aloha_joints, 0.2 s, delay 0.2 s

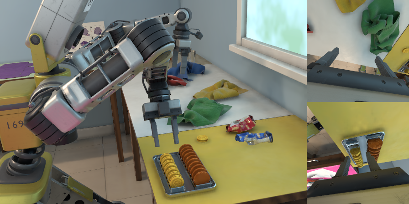R joints 125 8 -121 110 -64 88 -8, 346 -104 69, 0 -50 -87, 100 3 -2, 48. L joints 115 44 -102 70 109 -108 29, 490 309 181, -14 0 -99, 4 -100 0, 110. Torso joints 238. Base. Camera 194 -941 514, 13 93 -35, 98 -17 -7
[2.012, 0.768, -1.784, 1.225, 1.903, -1.893, 0.507, 1.00, 2.179, 0.140, -2.114, 1.916, -1.124, 1.535, -0.131, 0.44, 0.238, 0.000, 0.000, 0.000]

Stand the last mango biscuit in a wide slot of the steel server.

[2.012, 0.767, -1.784, 1.225, 1.903, -1.893, 0.506, 1.00, 2.104, 0.411, -1.995, 1.836, -1.103, 1.331, -0.430, 0.44, 0.238, 0.000, 0.000, 0.000]
